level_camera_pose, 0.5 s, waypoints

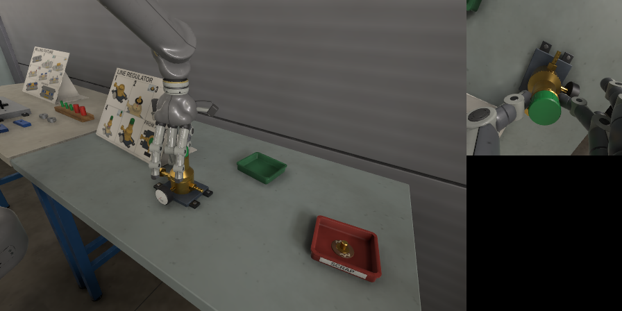R -129 318 559, 0 100 0, -17 0 -99, 36, tips 0 -30 175, 30 94 176, 0 29 177, -30 94 176. Base. Camera 441, 3 49 87, 100 -5 0
R468579390500600500483500401036t500500500i500500500m500500500r500500500 B500500500

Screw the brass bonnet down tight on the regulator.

R468579390500600500471500404020t500532487i500500501m500453476 B501500500
